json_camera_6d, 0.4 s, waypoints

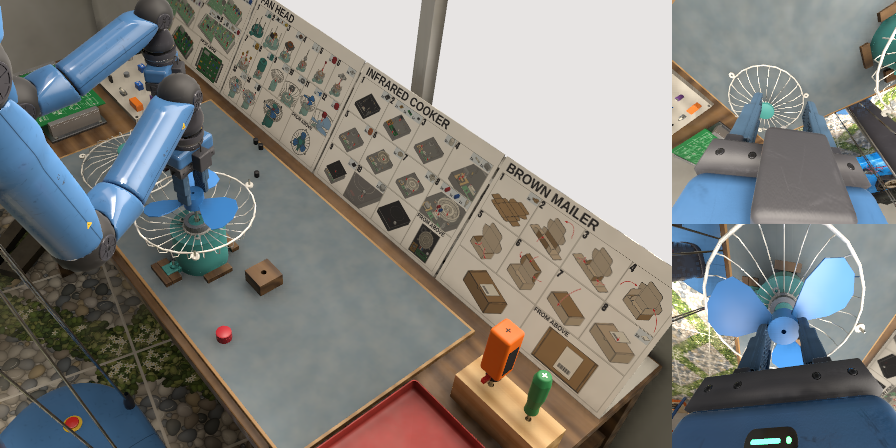R -280 -64 1392, -4 72 69, 55 -57 61, 39. L -370 -254 1563, -4 72 69, -9 69 -72, 58. Base. Camera 1131, 3 -72 -70
{"right": {"position": [-0.280, -0.064, 1.392], "rotation": [-0.834, -0.403, 0.376, 0.550, -0.565, 0.615], "gripper": 0.039}, "left": {"position": [-0.370, -0.254, 1.563], "rotation": [0.996, 0.087, -0.037, -0.087, 0.688, -0.721], "gripper": 0.058}, "base": [0.000, 0.000, 0.000]}

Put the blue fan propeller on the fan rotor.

{"right": {"position": [-0.280, -0.061, 1.395], "rotation": [-0.787, -0.447, 0.425, 0.616, -0.536, 0.577], "gripper": 0.029}, "left": {"position": [-0.370, -0.253, 1.564], "rotation": [0.994, 0.094, -0.046, -0.098, 0.688, -0.719], "gripper": 0.058}, "base": [0.000, 0.000, 0.000]}
